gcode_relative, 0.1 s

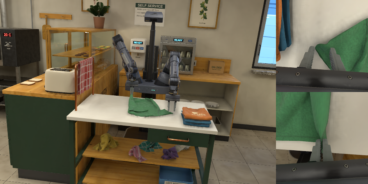R 347 -130 832, 0 0 -100, 18 -98 0, 3. L 655 239 817, 14 1 -99, 7 -100 0, 35. Base. Camera 2509 166 1452, -96 -11 -27, -13 99 6

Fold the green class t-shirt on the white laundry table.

T1 G91 G1 X-0.9 Y5.2 Z1.6 A0.0 B0.0 C-0.6 S0.0
T2 G91 G1 X0.3 Y-0.1 Z-4.4
